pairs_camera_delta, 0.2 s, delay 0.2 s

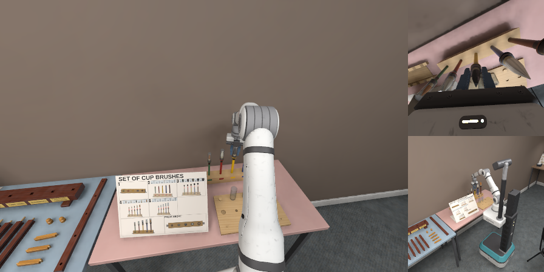R 181 101 921, 0 84 55, 98 10 -15, 28. Base. Camera 819, 0 -83 -56

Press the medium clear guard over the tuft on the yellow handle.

position x=+0 y=-3 z=-3 rotation rx=-0.1 ry=+0.0 rz=+0.0 grip=-28 | base forward=+0 left=+0 turn_left=+0.0
